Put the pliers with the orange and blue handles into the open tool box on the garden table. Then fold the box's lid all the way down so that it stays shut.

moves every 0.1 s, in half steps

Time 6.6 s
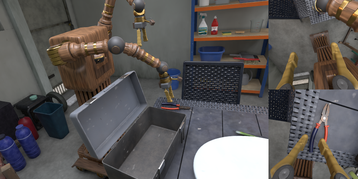C528 R538651492519598492460500409034e463552488 L503567530500600501462500408100e460484591

hold
R491522502
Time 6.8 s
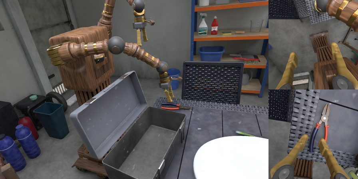C528 R538651492519598492460500409034e463552488 L503567530500600500462500408100e460484591

R492548500
R492556500
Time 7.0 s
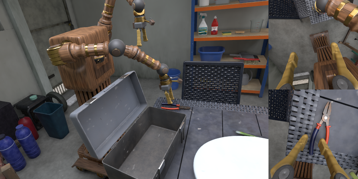C528 R538656492518598492460500409034e463556488 L503567530500600500462500408100e460484591

R489546501
R489524503
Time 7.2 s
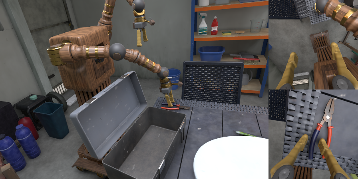C528 R538660492518598492460500409034e463561488 L503567530500600500462500408100e460484591

hold
hold
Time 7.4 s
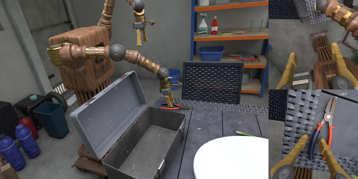C528 R538661492519598492460500409034e462563489 L503567530500600500462500408100e460484591

hold
R489498503501498498490
R489498503501498498490
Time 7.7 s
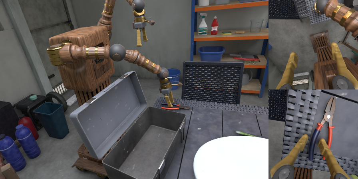C528 R538661492519598492460500408032e462563489 L503567530500600500462500408100e460484591

R489500503500498500490
R491498503500500500474
